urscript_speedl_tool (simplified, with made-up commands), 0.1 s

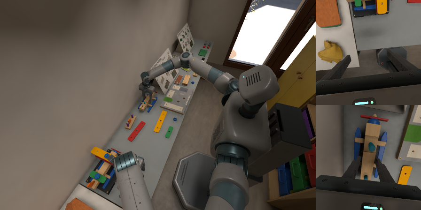R -97 992 915, 0 100 0, 91 0 -42, 54. L -104 754 167, 0 100 0, 36 0 93, 128. Base. Camera 1052, 0 76 65, 100 0 0

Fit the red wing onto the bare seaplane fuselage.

right: speedl(in_tool([0.005, 0.003, 0.000, 0.01, -0.07, 0.00]), a=5)
right: rq_move(227)
left: speedl(in_tool([0.000, 0.000, 0.000, 0.00, 0.00, 0.00]), a=5)
left: rq_move(0)
set_base([0.000, 0.000, 0.00])
